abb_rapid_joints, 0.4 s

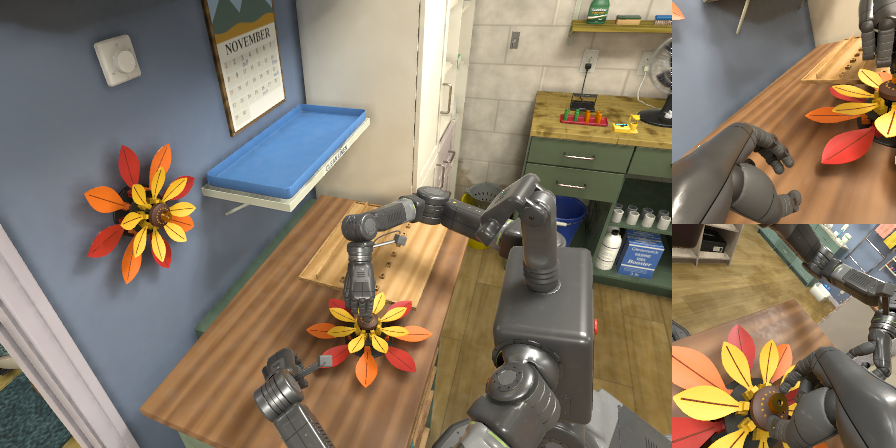R joints 104 21 -76 93 115 -75 -40, 447 41 100, -1 0 -100, -36 93 0, 16, tips 15 25 124, 15 69 125, 6 43 74, -10 40 66, -21 39 59. L joints 66 63 -39 100 102 -65 -6, 534 249 63, -8 -37 -93, -78 60 -17, 26, tips 15 -26 124, 24 -68 126, 6 -67 125, -10 -40 66, -21 -39 60. Torso joints 145. Base. Camera 145 752 920, 38 -73 -57, -90 -42 -6
T_ROB_R: MoveAbsJ [103.9,21.3,-76.0,92.7,115.1,-75.4,-39.5], vmax, fine, tool0;
T_ROB_R: g_MoveTo 16.5;
T_ROB_R: Set_thumb [14.9,24.6,124.4];
T_ROB_R: Set_index [15.3,69.1,125.3];
T_ROB_R: Set_middle [5.8,43.1,73.5];
T_ROB_R: Set_ring [-9.8,40.4,66.0];
T_ROB_R: Set_little [-21.2,38.8,59.3];
T_ROB_L: MoveAbsJ [66.2,62.9,-39.1,100.0,102.4,-65.5,-6.2], vmax, fine, tool0;
T_ROB_L: g_MoveTo 26.4;
T_ROB_L: Set_thumb [15.0,-26.1,124.5];
T_ROB_L: Set_index [23.5,-67.5,125.7];
T_ROB_L: Set_middle [6.2,-67.4,125.1];
T_ROB_L: Set_ring [-9.7,-40.0,66.3];
T_ROB_L: Set_little [-21.3,-39.1,59.6];
Set_torso [145.0];
Set_base [0.0,0.0,0.0];

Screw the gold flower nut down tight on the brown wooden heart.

T_ROB_R: MoveAbsJ [106.0,5.4,-78.6,69.3,126.9,-104.6,-89.6], vmax, fine, tool0;
T_ROB_R: g_MoveTo 16.7;
T_ROB_R: Set_thumb [14.7,24.5,124.4];
T_ROB_R: Set_index [15.1,68.4,125.2];
T_ROB_R: Set_middle [5.7,43.3,73.8];
T_ROB_R: Set_ring [-9.8,40.4,66.1];
T_ROB_R: Set_little [-21.4,38.9,59.0];
T_ROB_L: MoveAbsJ [66.1,62.9,-39.1,100.0,102.3,-65.4,-6.2], vmax, fine, tool0;
T_ROB_L: g_MoveTo 26.5;
T_ROB_L: Set_thumb [15.2,-26.5,124.1];
T_ROB_L: Set_index [23.6,-67.6,126.0];
T_ROB_L: Set_middle [6.2,-67.5,125.1];
T_ROB_L: Set_ring [-9.7,-40.0,66.6];
T_ROB_L: Set_little [-21.0,-39.3,59.8];
Set_base [0.2,0.0,0.0];
